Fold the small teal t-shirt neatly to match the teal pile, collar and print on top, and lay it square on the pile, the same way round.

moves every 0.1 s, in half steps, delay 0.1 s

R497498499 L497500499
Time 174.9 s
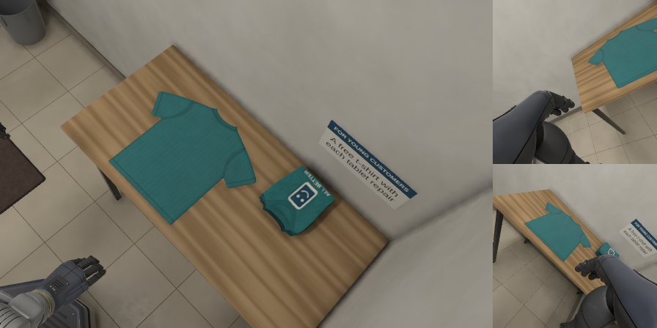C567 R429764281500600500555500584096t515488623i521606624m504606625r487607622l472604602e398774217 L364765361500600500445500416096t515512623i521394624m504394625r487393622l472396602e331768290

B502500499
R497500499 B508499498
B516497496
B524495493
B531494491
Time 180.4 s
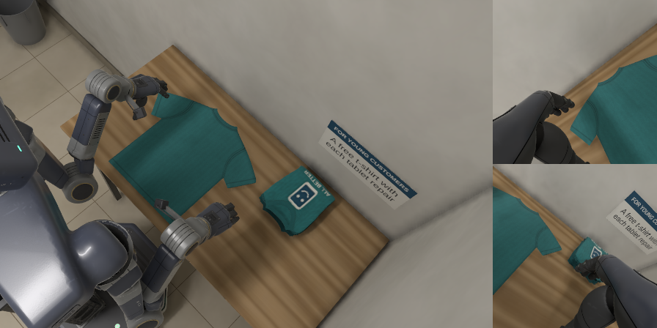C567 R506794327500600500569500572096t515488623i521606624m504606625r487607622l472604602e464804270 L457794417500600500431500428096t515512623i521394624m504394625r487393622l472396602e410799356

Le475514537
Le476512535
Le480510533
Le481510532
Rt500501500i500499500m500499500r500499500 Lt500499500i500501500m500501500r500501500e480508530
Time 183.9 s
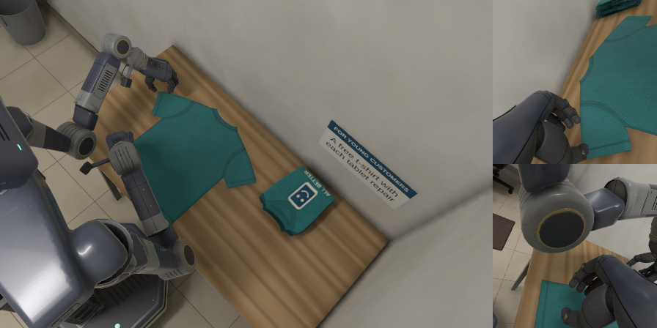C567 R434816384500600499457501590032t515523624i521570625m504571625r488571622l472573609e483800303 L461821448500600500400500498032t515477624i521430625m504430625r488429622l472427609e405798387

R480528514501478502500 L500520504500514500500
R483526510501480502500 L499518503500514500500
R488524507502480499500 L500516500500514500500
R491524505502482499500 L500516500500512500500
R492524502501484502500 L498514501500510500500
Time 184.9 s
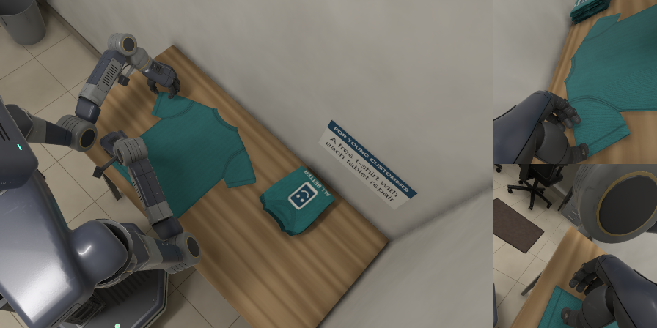C567 R429830388500600500429500570032t515523624i521570625m504571625r488571622l472573609e485798307 L461830450500600500402500519032t515477624i521430625m504430625r488429622l472427609e405796391

R499508498 L499504498500504500500
R499502498
hold
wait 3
R498498497 L498498497
hold
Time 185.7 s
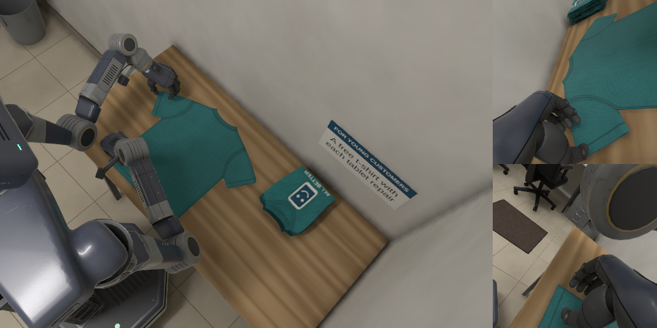C567 R429831388500600500428500569032t515523624i521570625m504571625r488571622l472573609e485798307 L461831450500600500402500520032t515477624i521430625m504430625r488429622l472427609e405796391

L500498496
hold
hold
hold
R501502497 L499500498
R501506497 L499504498
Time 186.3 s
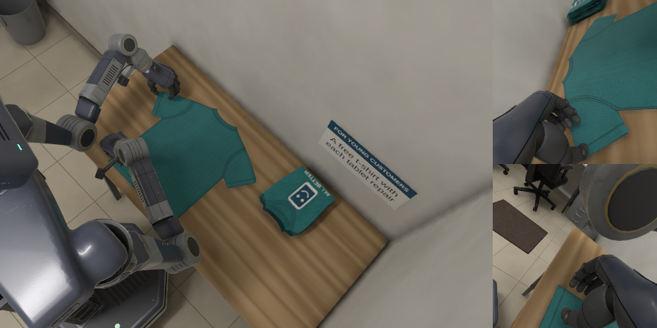C567 R428831388500600500428500569032t515523624i521570625m504571625r488571622l472573609e485798306 L461831449500600500402500520032t515477624i521430625m504430625r488429622l472427609e405796391

R501508497 L499508498
R501510497 L499510498
R500512496 L501512497
R500514496 L501514497
R501514497 L500512496
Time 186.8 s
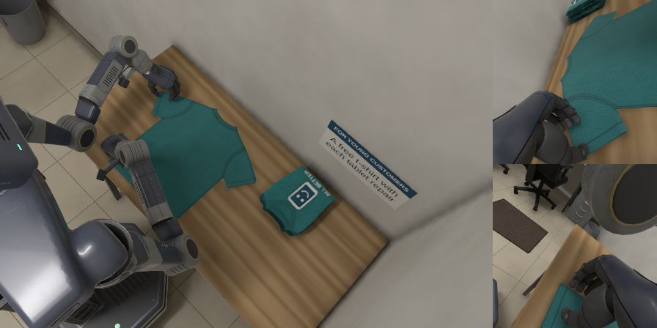C567 R429834387500600500428500569032t515523624i521570625m504571625r488571622l472573609e484799305 L461834449500600500402500520032t515477624i521430625m504430625r488429622l472427609e405797391

R501512497501498502500 L499510498
R501508497 L499508498
R501506497 L499506498
L501502497
hold
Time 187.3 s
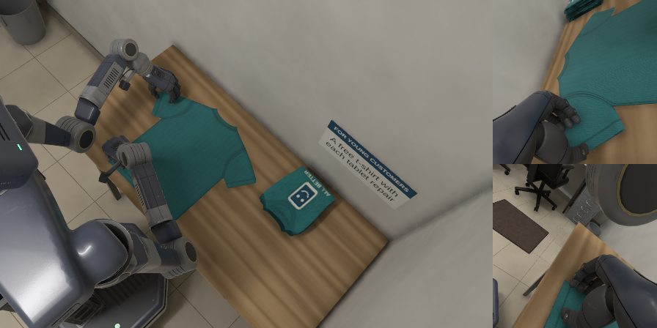C567 R429836387499600500427500569032t515523624i521570625m504571625r488571622l472573609e484800303 L461837449500600500402500520032t515477624i521430625m504430625r488429622l472427609e404797390

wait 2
R499500498 L499500498
R499504498 L499504498
R499506498 L499506498
R499506498 L499506498
R499506498 L499508498
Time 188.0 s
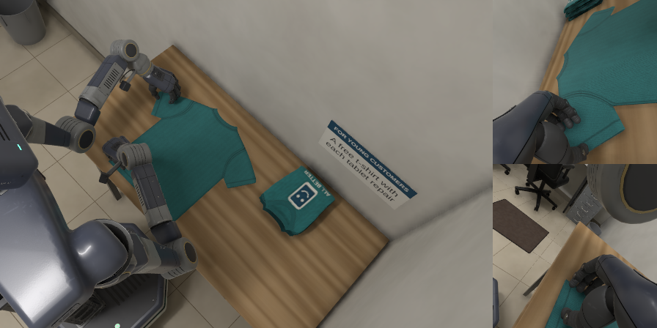C567 R429837387499600500427499569032t515523624i521570625m504570625r488571622l472573609e483800303 L462837449500600500402500520032t515477624i521430625m504430625r488429622l472427609e404797390

hold
Lm500500501
hold
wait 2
R501504497t501505499i500497499m500499500r500494500l500494500 L499508498t500496500i500502500m500501500r500506500l500506500
R502504496t501515496i500492498m500497499 L501508497t501485497i500508499m500504499
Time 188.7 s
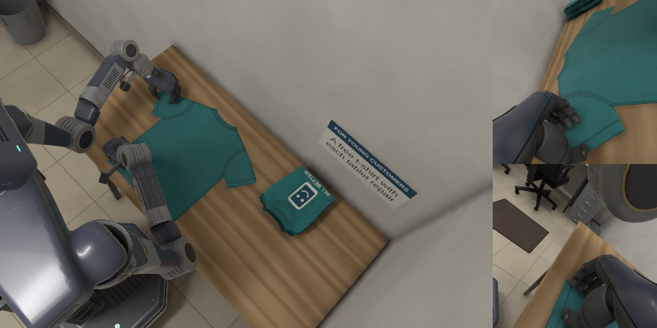C567 R429837387500600500427500569030t515525624i521569625m504570625r488568622l472570609e483800303 L462837449500600500402500520031t515476624i521431625m504431625r488432622l472430609e404797390

Rt503527492i500486496m500493498 Lt503472491i499514496m500508497
R501504497t504536485i499482494m500490497 L501508497t504463484i499520493m500511496r500503500l500503500
R502502496i499485495m500491497r500498500l500498500 L501506497t503472486i499517494m500510497r500504500l500504500
R501502495t503518491i499487496m500493498r500497500l500497500 L501502497t502483492i500513496m500506499r500504500
R501504495t503517491i500484495m500493498r500496500l500496500 L502504496t502481490i500515495m500505499r500504500l500504500
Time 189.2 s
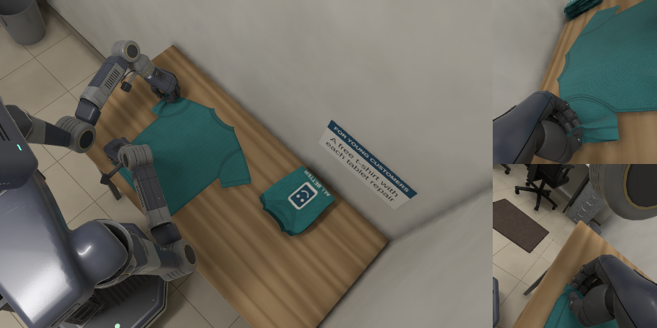C567 R430838386499600500428499569000t516547618i520561623m504562623r488564622l472566609e483800302 L462838449500600500402500520000t517455619i520440623m504441622r488438622l472436609e404797390

Rt503518491r500496500l500496500 L502506496t502481491m500505499r500504500l500504500
R501506495499500498500t503519490i500482494m501493498r500496500l500496500 L502508496t502479489i499517494m500506498
R503506494m501493498r500496500l500497500 L504508495t502479490m501506499r500503500l500503500
R503508494t503519489i498481493m501493498l500497500 L504508495t502478488i499519493m501506498l500502500
R503508494t503520489i498480493m500492498r500498500 L503508498t503477488m501506498r500502500l500502500
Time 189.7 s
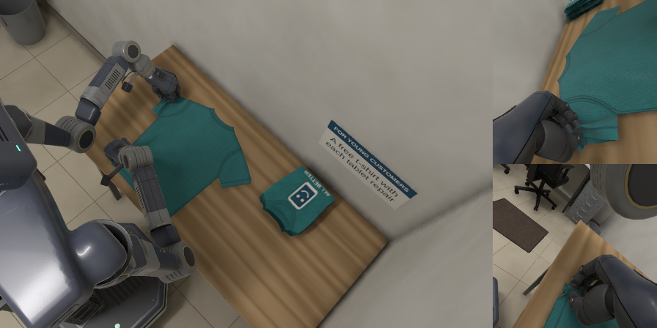C567 R430838386499600501428499569000t516548618i522560624m504560623r488558622l472560609e483801301 L463838449501600500402501520000t517455620i519440624m504444623r488443622l472441609e405797390

R504508495r500498500 L503508498t503476487i501520493m500507498r500502500l500502500
R504508495t504521488i498479492m500492497l500498500 L503508498r500502500
R503508494t503522488i497479491m501491497r500497500l500498500 L502508496t503475486i500521492m500508497r500502500l500502500
R505506493 L501510495t501474485i497521491r500503500l501503500
Rl501498500 L501510495t501473485i497522491m500505498
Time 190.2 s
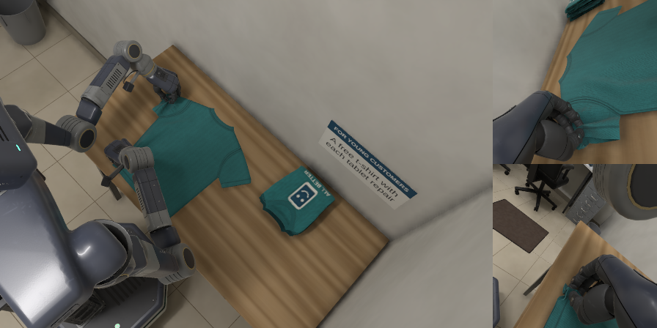C567 R431837385499600501428499569000t516549619i523560625m504558624r488555622l472557609e483801300 L464838449501600500402501520000t517455620i520441625m504448622r488446622l472444609e405796391

Rt503523487i497478491m501490496r500498500 L501508497
Rt503523487 Ll500501500
R501508497i496477491l500499500 L499508498i503523491m501506498r500501500l500501500
Rt503524486m500489495r500498499l500499500 L499508498501500502500t504472484
Ri495477490 Li502524490r500501500l500501500
Ri492480491r500498499l500498500 Lt501472484r500502500l500501500
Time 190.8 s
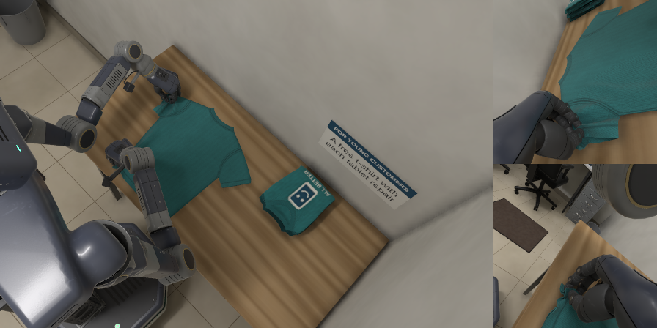C567 R431838385499600501428499569000t517550619i528556625m504557625r487553622l473555609e483801299 L465837449501600500402501520000t519454621i522440626m504451622r488448622l473446609e405796391

Rm500489495 Lm500504498
Rt505524486i495479491 Li500525489l500501500
R503508501i501477490m502488495
Rr500498500 Li500526489l500501500
Rm503487494 Lt501472483
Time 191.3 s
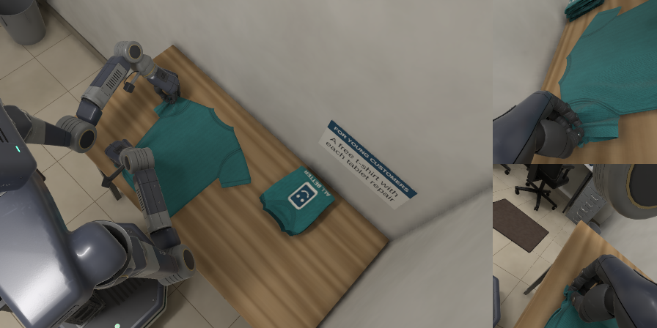C567 R431837385499600501428499569000t512550619i520558626m502558626r487553622l473553609e483801299 L465837449501600500402501520000t520453621i523440626m504453621r488450622l472448609e405796391

Rt507525485l500499500 Lr500501500
Lm501503499l500501500
hold
hold
R501508497500500500500 L497504495500502504500
R501506497501500502500 L499500494
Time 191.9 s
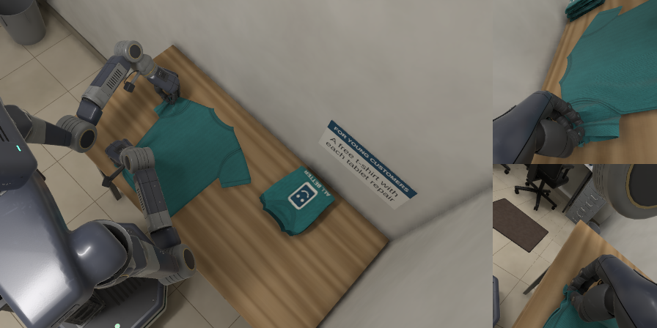C567 R431837385499600501428499569000t513550619i520558626m504559626r487552622l472552609e482801299 L465837449501600500402501520000t520452621i524440626m505453622r488451622l472449609e405796391

R500504496501500502500 L502494492502504503500
R500502496501500502500 L502488492502506503500
R500500496504500502500 L505484493502504503500
R500498496505500504500 L505480493502504503500
R502496496503500505500 L506478490503506505500
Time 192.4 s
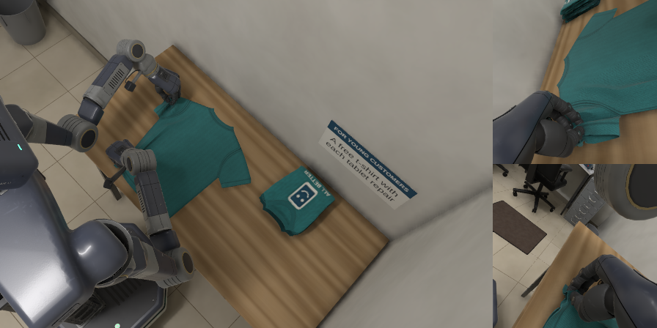C567 R432837385497600504428495569000t513550619i520558626m504559626r487552622l472552609e481802296 L466835447497600501403497524000t520452620i524440627m505453622r488451622l472449609e406796391

R501494495505500504500i499476489 L507478489503506505500i495527488
R501494495505500504500 L509480488503506505500
R501494495505500504500 L509478488503506505500
R501494495506500506500 L513476486503506505500
R503494494506500506500 L515476482503506505500
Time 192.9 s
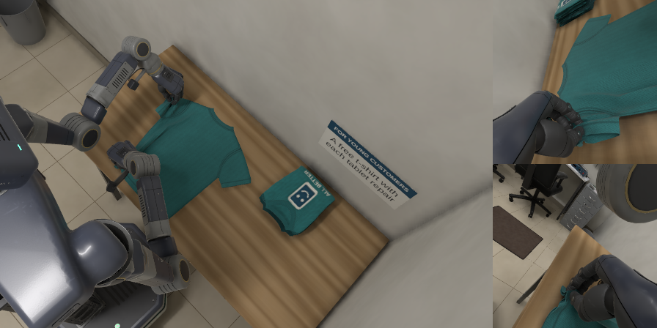C567 R432836384491599509428488569000t514550620i522558626m504559626r487551622l472552609e478803291 L469828444492600505405491530000t520452620i523440627m505453622r488451622l472449609e409794392

R504494495506500506500 L514478480503506505500
R503492494506500506500 L514478480503508505500
R503492494506500506500 L518478478503508505500
R503494494507500508500 L519480477503508505500
R505494493507500508500 L520482475504508507500
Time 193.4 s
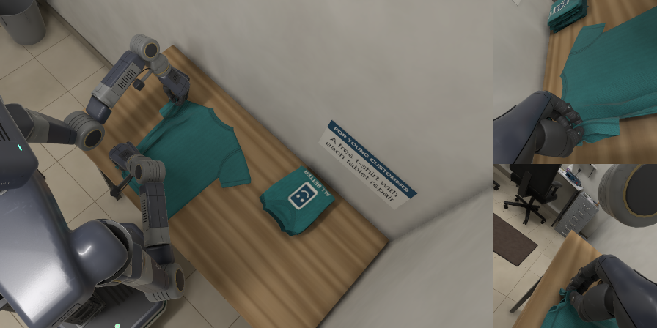C567 R433834383486598514429480568000t514550620i522558626m504559626r487551622l472552609e475804286 L473823440488599508408486536000t520452620i523440627m505453622r488451622l472449609e412792392

R505494493506500506500 L521484472504508507500
R505494493506500506500 L522484471504508507500
R505496493507500508500 L525486472502508508500
R504496491507500508500 L523490473502508508500
R504498491507500508500 L524492470503508505500
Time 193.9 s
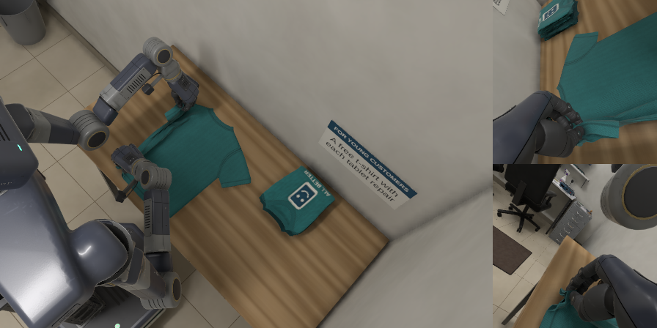C567 R434832382479596520431471566000t514550620i522558626m504559626r487551622l472552609e474804281 L479819433481597513412478542000t520452620i523440627m505453622r488451622l472449609e417790391

R505498493508500507500 L524496470503510505500
R507498492508500507500 L524498470504510507500
R504500491507500508500 L524502470504508507500
R505500493507500508500 L522506471504508507500
R505502493507500508500 L521508472504508507500
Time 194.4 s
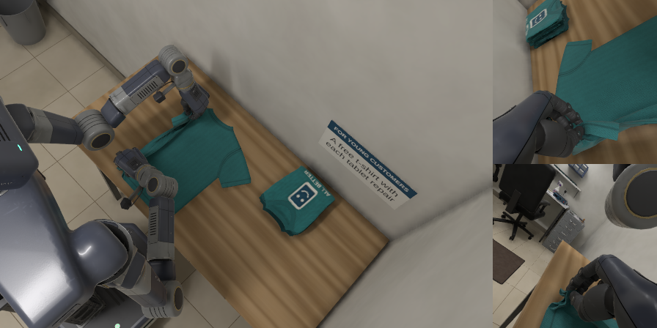C567 R436832380472592527433462564000t514550620i522558626m504559626r487551622l472552609e477802275 L486819425476595518418470548000t520452620i523440627m505453622r488451622l472449609e421787389

R503502494506500506500 L520506475503508505500
R501500495504500502500 L512504484
hold
hold
hold
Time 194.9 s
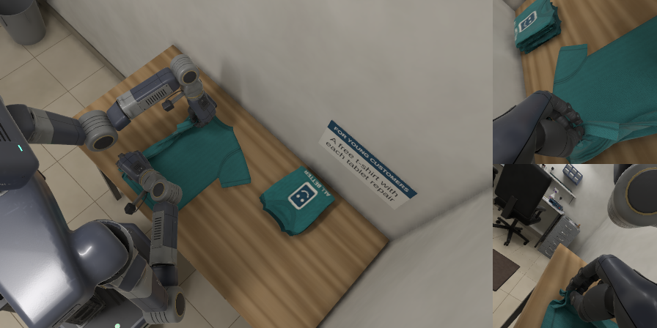C567 R437832379469590530435457563000t514550620i522558626m504559626r487551622l472552609e477802273 L490820421474594520421467551000t520452620i523440627m505453622r488451622l472449609e423786389

R497500499
hold
R496500500 L497500499
L496500500
hold
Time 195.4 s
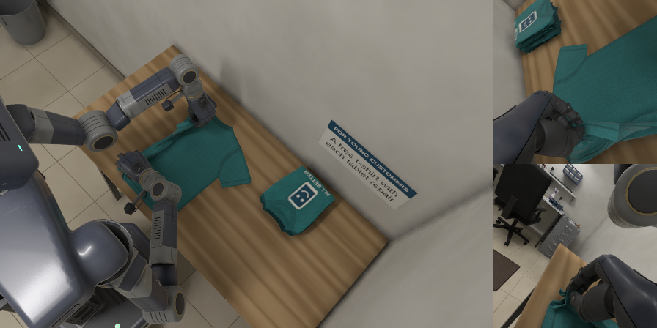C567 R436832379469590530435457563000t514550620i522558626m504559626r487551622l472552609e477802274 L489820421474594520421467551000t520452620i523440627m505453622r488451622l472449609e423786389

hold
hold
R500502496502500503500 L507506489502504503500
R501502495506500506500 L516512479503506505500
R503504494508500507500 L519514477506508506500
R503504494507500508500 L516516479506508506500
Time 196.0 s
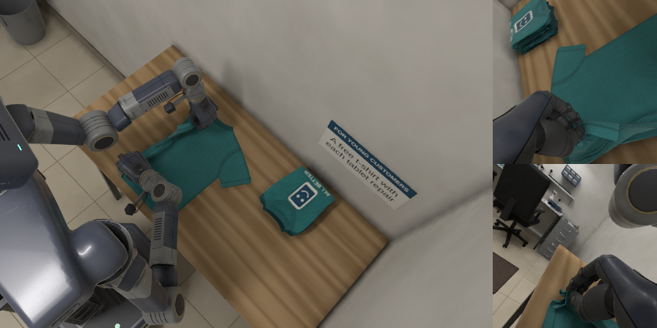C567 R437832379467588533436453561000t514550620i522558626m504559626r487551622l472552609e477801272 L492822418472593523423464553000t520452620i523440627m505453622r488451622l472449609e424785388

R502504496506500506500 L512518481503508505500
R502504496506500506500 L512518484502506503500
R500504496506500506500 L511516487502506503500
R500504496505500504500 L508518486503506505500
R501504497505500504500 L506518487503506505500
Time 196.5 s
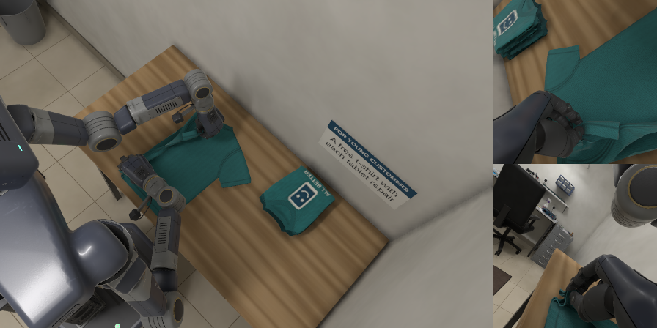C567 R438834378461584538439446559000t514550620i522558626m504559626r487551622l472552609e476801269 L496827414469591528429458557000t520451620i523440627m505453622r488451622l472449609e427782387

R500504496505500504500 L507516489502506503500
R500504496505500504500 L507514492502506503500
R501504497505500504500 L503514494502504503500
R499504498 L503514494501504502500
R499504498502500503500 L503512494501504502500
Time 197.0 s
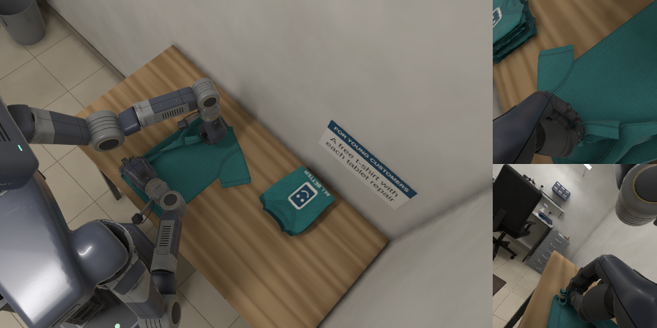C567 R438835378458581541442441556000t514550620i522558626m504559626r487551622l472552609e475801268 L498832412466589531434454559000t520451620i523439627m505453622r488451622l472449609e429780386

R499502498502500503500 L501512495502504503500
R497502499504500502500 L500510496
hold
hold
R499500498
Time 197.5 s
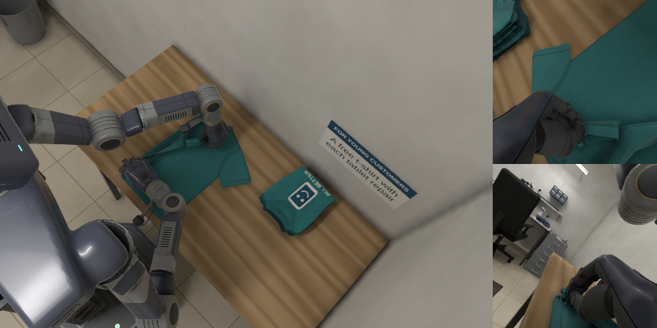C567 R438835378456579543443439555000t514550620i522558626m504559626r487551622l472552609e474801268 L498834411466588533436453561000t520451620i523440627m505453622r488451622l472449609e430779386

hold
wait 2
R499498498 L497500499499502498500t500476487i496525490m500502499
R498496497 L499498498498502497500t498490495i497516494m499496501r500496500l500495500
R500496496 L498498497494500494500t495508502i497505498m499490503r500492500l500493500
R500496496 L498498497493500492500t495514504i497502499m499489504l500492500
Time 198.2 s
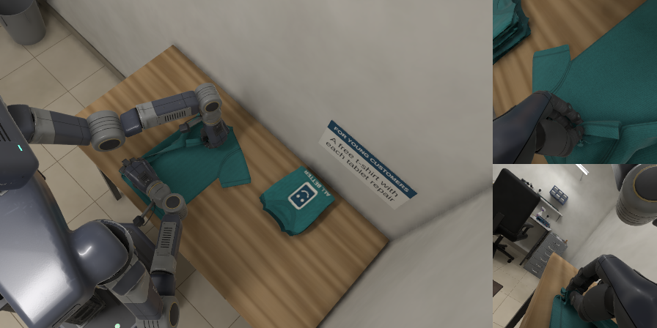C567 R438835377456579543443439555000t514550620i522558626m504559626r487551622l472552609e474801267 L499834411468590531435456562000t519452621i522439627m504451622r488447622l472445609e430780386

R499494494 L498496497493500492500t495520504i498498498m500485503r500492500l501493500
R500494493 L499496494491500492500t496516503i499498499m500490502r500494500l500494500
R502496492498498501500 L499498494490500490500t499509501i500494500m500493500r500492500l500492500
R502498492 L499498494490500490500t500502500m500498500
R500498493 L499496494490500490500t501502500i500495501m500497500r500494500l500494500
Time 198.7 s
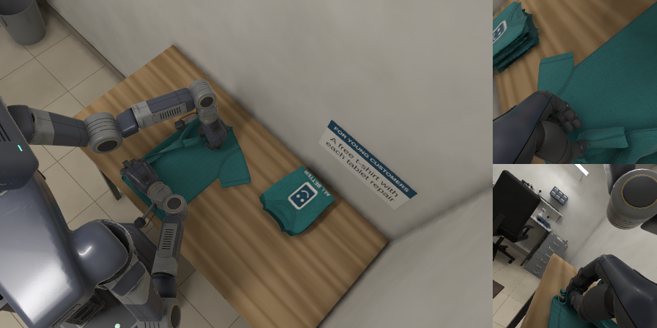C567 R439834375456579542443439555000t514550620i522558626m504559626r487551622l472552609e475800266 L499834409477595522432468566021t514471625i521436625m504435625r488435622l472433609e427783386

R500498493 L498496497491500489500i500497500m500498500
R500500493 L498496497492500491500t500504500i500496500m500496500r500496500l500496500
R501500495 L498498497493500492500
R501500495 L498500497494500494500
L498500497495500496500
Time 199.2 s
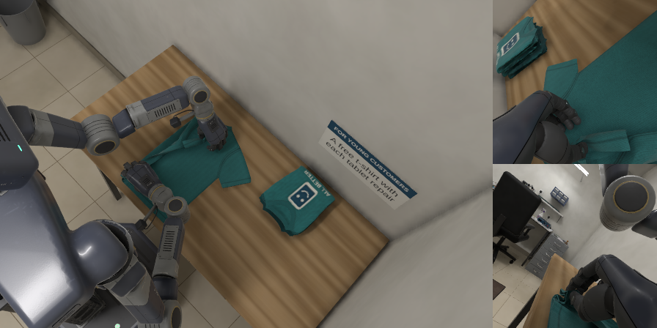C567 R440834374456579542443439555000t514550620i522558626m504559626r487551622l472552609e476799265 L500834408484597516430477568029t515475625i521431626m504431625r488431622l472429609e425786385

R499500498
hold
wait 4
R499498498499500498500t506525485i497477489
R499498498495500496500t505516491i498482492m500490495r500502500l500502500
R497498499492500491500t502499500i498493497m500496497r500506500l499506500
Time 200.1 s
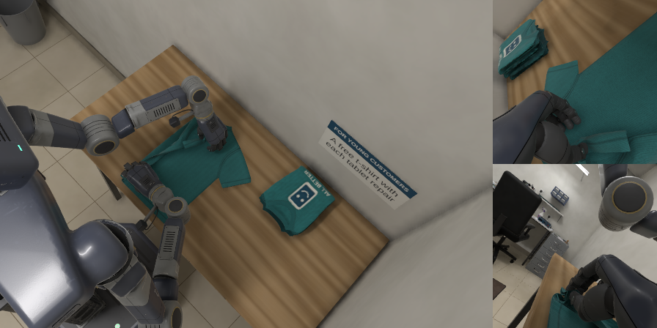C567 R441834373458581540442442556000t514550620i524557626m504559626r487552622l472553609e477799265 L500834408485598515430478568029t514475625i521431626m504431626r488431622l472429609e424786385

R497498499491500489500t501486504i498501499m500501499r500508500l500507500
R497498499489500488500t501481505i498505499m500504499r500509500l500509500
R497498499488500486500t502481505i498504500m500503500r500505500
R497498499487500485500t501487502i499507500m500505500r500506500l500508500
R497498499487500485500t500495500l500505500
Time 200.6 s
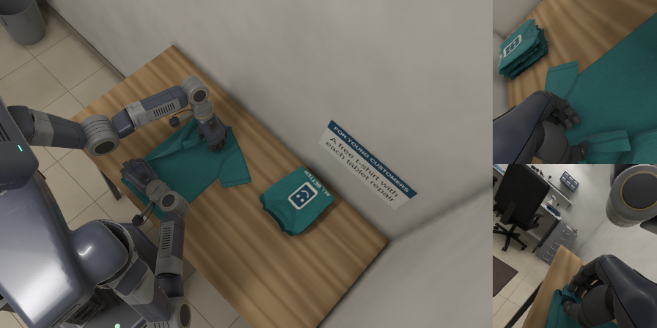C567 R441834373467589531435455562018t515529625i521562625m504562625r487562622l472564609e482797267 L500834408485598515430478568029t514475625i521431626m504431626r488431622l472429609e424786385

R498498501487500485500t500497499i500505500m500505500r500506500l500506500
R499498498487500485500
R497498499488500486500t500497500i500504500m500504500r500504500l500504500e501504518
R497498499490502490500
R497500499492500491500 L497498499
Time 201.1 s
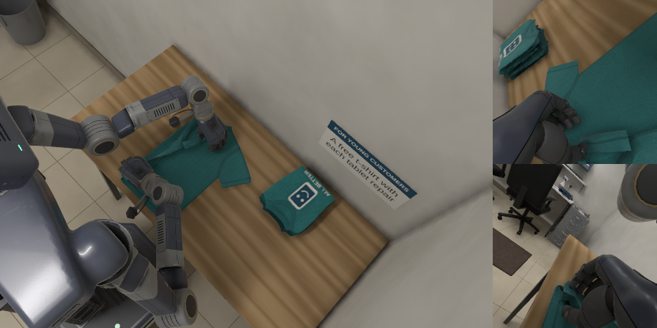C567 R441834373479596520431471566028t515525624i521569625m504568625r487569622l472571609e485797272 L500834408485598515430478568029t514475625i521431626m504431626r488431622l472429609e424786385

R497500499494500494500
R497498499496500498500
R497498499499500498500
hold
hold
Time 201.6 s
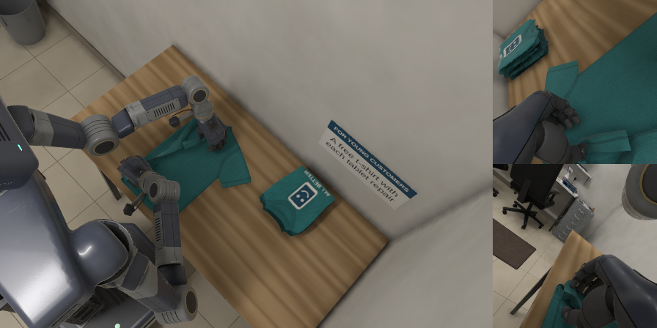C567 R441834372482597517430475567029t515525624i521569625m504569625r487569622l472571609e485798273 L500834408485598515430478568029t514475625i521431626m504431626r488431622l472429609e424786385

R499500498
L497498499499500498500
R499500498495500496500 L497500499495500496500
R497500499490500490500 L496502500492500491500
R496500500489500488500 L496502500490500490500
R497500499489500488500 L495502503490500490500
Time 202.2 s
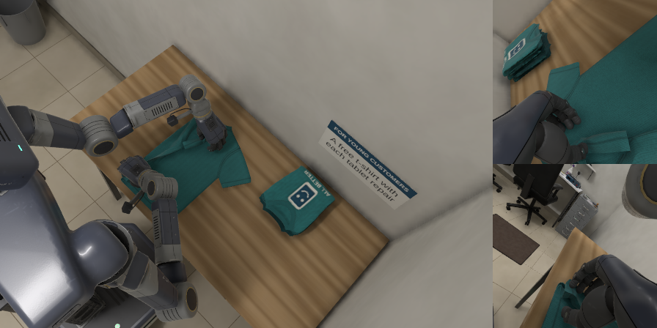C567 R441834372488599511429484568029t515525624i521569625m504569625r487569622l472571609e485799277 L499834407490599510429486569029t514475625i521431626m504431626r488431622l472429609e423787385

R499500498489500488500 L497500502490500490500
R499500498490500487500 L496502500491500489500
R499498498490500487500 L496502500491500489500
R499498498490500490500 L496502498491500492500
R501500495494500494500 L500500493494500494500
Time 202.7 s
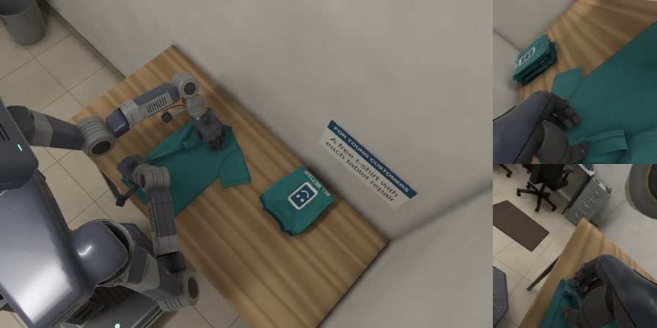C567 R442834371499600501428499569029t515525624i521569625m504569625r487569622l472571609e486799283 L499835407499600501428499570029t514475625i521431626m504431626r488431622l472429609e421789385

R507502489 L502502487
R509500488 L504500484t501500500
R509500488 L503500482
R509502488 L504500484
R509502488 L503500485
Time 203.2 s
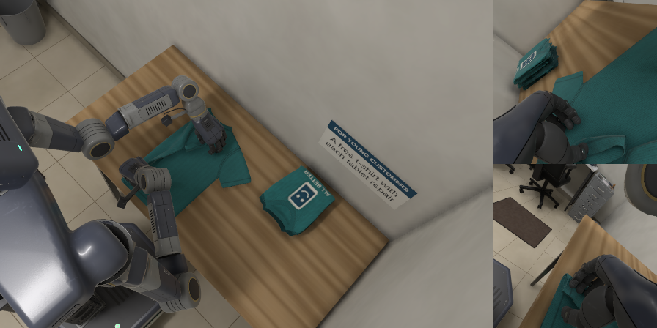C567 R445835368500600500428500569029t515525624i521569625m504569625r487569622l472571609e487798280 L501836403501600500428500570030t515476625i521431626m504431626r488431622l472429609e420790384

R509500488 L504500486
R507500489 L504500484
R507500489 L504498484
R509500488 L503498485
R509502488 L504500486
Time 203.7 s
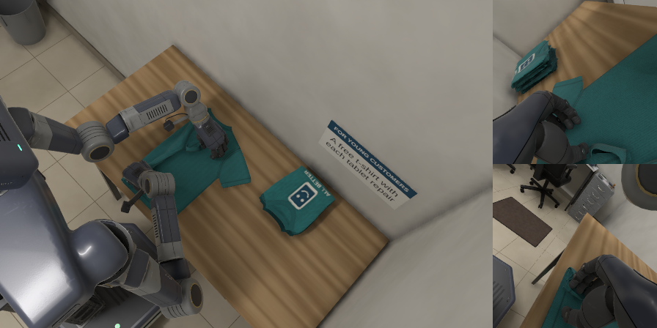C567 R448835366500600500428500569029t515525624i521569625m504569625r487569622l472571609e489797276 L502836400501600500428500570030t515476625i521431626m504431626r488431622l472429609e420790382

R507502489 L504500486
R509500488 L504498484
R511500487 L504498484
R509500488 L504500484
R508498486 L503500485
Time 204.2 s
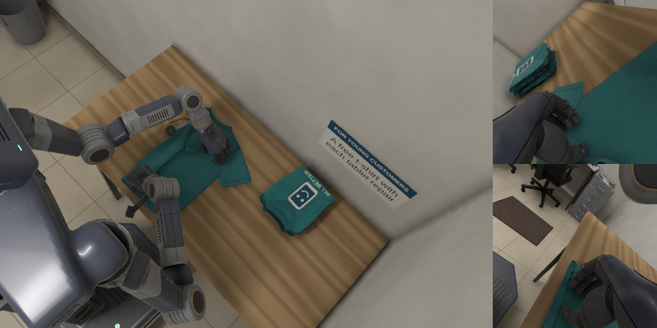C567 R451835362500600500428500569029t515525624i521569625m504569625r487569622l472571609e490795273 L504836395501600500428500570030t515476625i521431626m504431626r488431622l472429609e421791380

R511498487 L503498485
R509500488 L504498484
R509500488 L504498484e507498489
R509500488 L503498485
R505500493 L501498490
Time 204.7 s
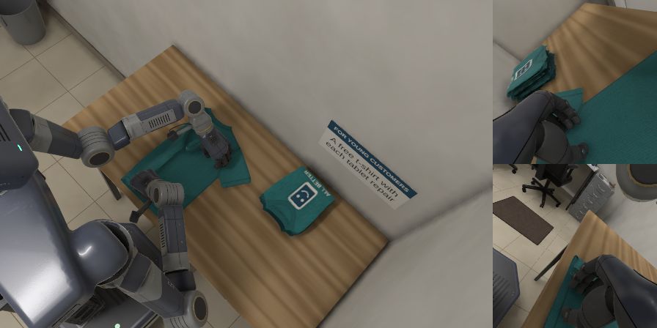C567 R454835359500600500428500569029t515525624i521569625m504569625r487569622l472571609e492792268 L506836391501600500428500570030t515476625i521431626m504431626r488431622l472429609e421791378

hold
hold
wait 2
R497494499t500493500i500506500m500507500r500507500l500507500 L498492501500498500500t500507500i500492500m500492500r500492500l500492500
R497486499e498506504 L497484502t500516500i500484500m500484500r500487500l500484500
R498482501e496506505 L498478504500498500500r500487500
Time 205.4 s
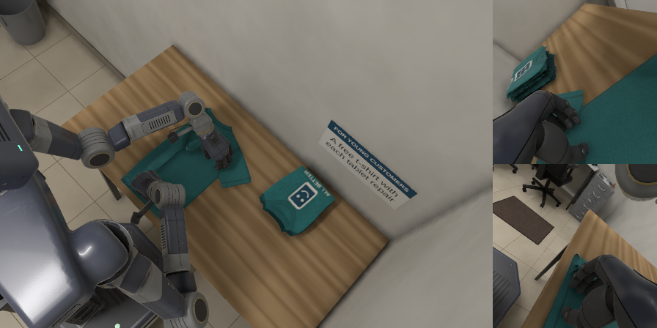C567 R454835359500600500428500569035t515522624i521572625m504572625r487572622l472575609e492793268 L506835391500600500428500569037t515479625i521427626m504427626r488427622l472424609e422791378

R497480502 L498474508500498500500r500491500
R495480503501500502500 L496470514500496500500r500495500
R496478505 L497470518
R493478508 L496470525500496500500
R493478511 L493470532501496502500
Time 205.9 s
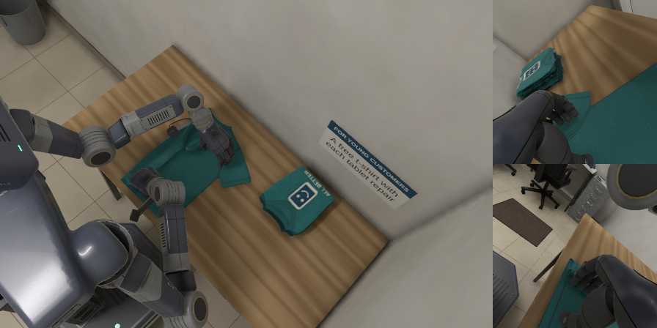C567 R454829360499600501428499569042t515518624i521575625m504576625r487576622l472578609e492793271 L506828395500600500426500567061t515492625i521415626m504415626r487415622l472413609e423789379

R491480512501500502500 L492474539501496502500
R489484513 L492476546500494500500
R487486517503500501500 L491482549500494500500
R488490519 L491486552500496500500
R488494519501500502500 L490492554500496500500
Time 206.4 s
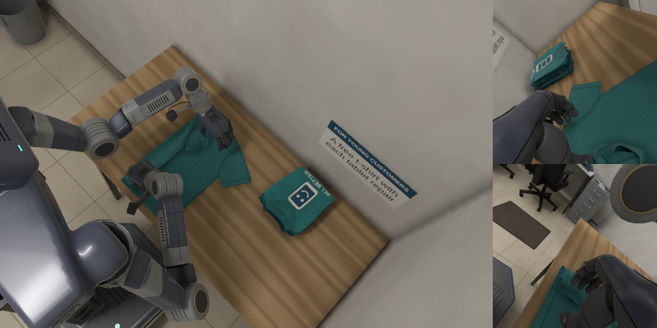C567 R451824364498600502428497569042t515518624i521575625m504576625r487576622l472578609e492795276 L504822407499600500423499563061t515492625i521415626m504415626r487414622l472413609e425785386

R488500519 L492498553500494500500
R488504519501500502500 L492504551503494501500
R488506516503500501500 L492508546503494501500
R489508513503500501500 L492512539500496500500
R490512510 L493516532500496500500
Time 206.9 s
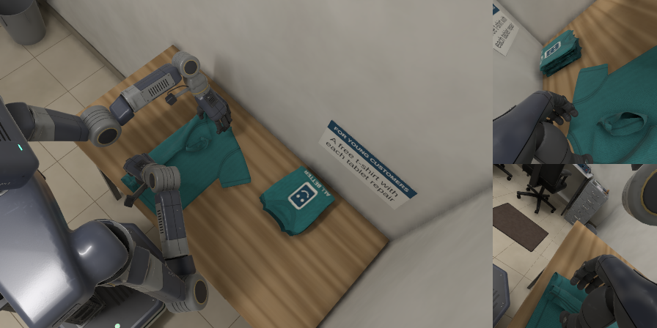C567 R449825369496600503428495569042t515518624i521575625m504576625r487576622l472578609e491796281 L502823421499600501419499559061t515492625i521415626m504415626r487414622l472413609e425781392

R493514508 L494520526500496500500
R494514506501500502500 L495522519502496499500
R496514505 L495520512502496499500
R498514501 L497520506
R497512499 L498516504500498500500
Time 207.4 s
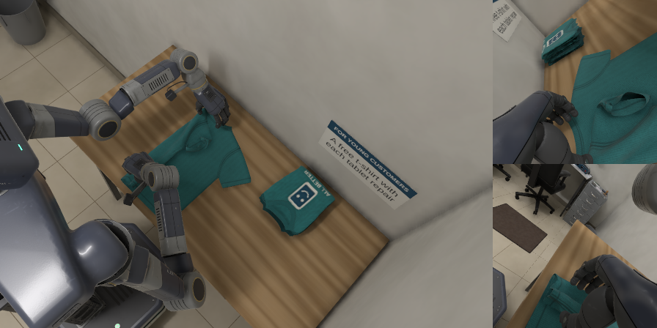C567 R447829371495600504428494569042t515518624i521575625m504576625r487576622l472578609e489797281 L501829427499600501417499556061t515492625i521415626m504415626r487414622l472413609e425781395

R497508499503500501500 L498512501
R497504499 L499506498500498500500
R499502498
hold
hold
